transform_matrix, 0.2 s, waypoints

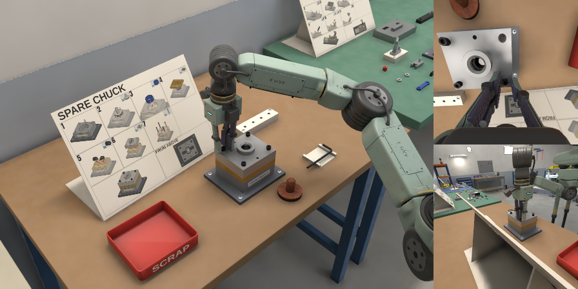R 787 99 117, 0 0 -100, 6 100 0, 21. Base. Camera 81 730 880, 59 -51 -63, -66 -75 -1
matrix: -0.998 0.056 0.003 0.787 0.056 0.998 0.000 0.099 -0.003 0.000 -1.000 0.117; gripper: 0.021
base: 0.000 0.000 0.000

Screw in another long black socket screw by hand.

matrix: -0.892 -0.451 0.003 0.786 -0.451 0.892 0.001 0.099 -0.003 0.000 -1.000 0.117
